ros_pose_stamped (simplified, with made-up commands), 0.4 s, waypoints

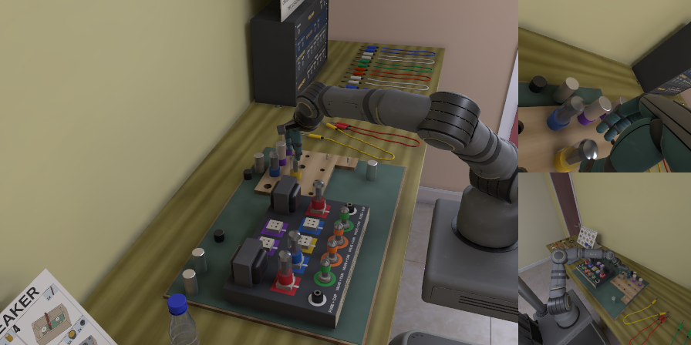R 529 -65 104, 0 1 -100, 59 -81 -1, 34, tips 13 16 105, 18 63 106, 3 63 105. Base. Camera 194 988 781, 32 -77 -55, -94 -35 -5
pose: {position: {x: 0.5293, y: -0.0652, z: 0.1038}, orientation: {x: -0.951, y: -0.309, z: 0.000, w: 0.004}}
gripper: {position: 0.0340}
thumb: {thumb_x: 0.0127, thumb_y: 0.0163, thumb_z: 0.1047}
index: {index_x: 0.0177, index_y: 0.0627, index_z: 0.1056}
middle: {middle_x: 0.0032, middle_y: 0.0631, middle_z: 0.1054}
base: {forward: 0.0000, left: 0.0000, turn_left: 0.000}

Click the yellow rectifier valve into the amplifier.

pose: {position: {x: 0.5302, y: -0.0655, z: 0.0801}, orientation: {x: -0.954, y: -0.298, z: 0.001, w: 0.002}}
gripper: {position: 0.0198}
thumb: {thumb_x: 0.0128, thumb_y: 0.0223, thumb_z: 0.1047}
index: {index_x: 0.0177, index_y: 0.0528, index_z: 0.1056}
middle: {middle_x: 0.0032, middle_y: 0.0550, middle_z: 0.1055}
base: {forward: 0.0000, left: 0.0004, turn_left: 0.000}
